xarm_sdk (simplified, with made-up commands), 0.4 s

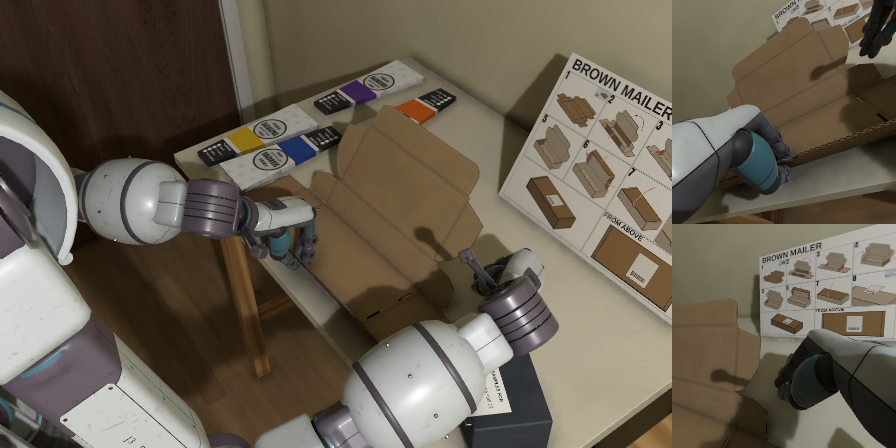R 683 -252 850, 1 67 -74, 100 -1 0, 0, tips 19 52 152, 31 65 155, 6 66 154. L 505 21 826, 14 1 -99, -98 -16 -14, 0, tips 20 -43 152, 31 -59 153, 6 -65 153. Base. Camera 26 -799 1762, 42 61 -67, 79 -61 -7
right.set_servo_cartesian([683.1, -251.9, 849.9, -179.9, -42.0, 89.3])
right.set_gripper_position(0)
right.move_thumb(19.2, 52.0, 152.0)
right.move_index(30.6, 64.5, 155.0)
right.move_middle(5.5, 66.3, 154.5)
left.set_servo_cartesian([504.7, 20.9, 826.1, -171.7, -0.7, -81.0])
left.set_gripper_position(0)
left.move_thumb(19.5, -42.8, 151.7)
left.move_index(30.9, -58.9, 152.9)
left.move_middle(5.5, -65.2, 153.4)
base.move(0.0, 0.0, 0.0)

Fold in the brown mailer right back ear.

right.set_servo_cartesian([683.6, -252.1, 848.7, -179.8, -42.0, 89.2])
right.move_thumb(20.9, 52.9, 151.9)
right.move_index(31.1, 63.5, 155.0)
right.move_middle(5.5, 66.0, 154.3)
left.set_servo_cartesian([506.0, 20.7, 814.2, -171.8, -0.8, -79.6])
left.move_thumb(23.8, -63.9, 144.2)
left.move_index(29.0, -46.7, 147.0)
left.move_middle(6.2, -58.1, 149.9)
base.move(-0.1, 0.0, 0.0)
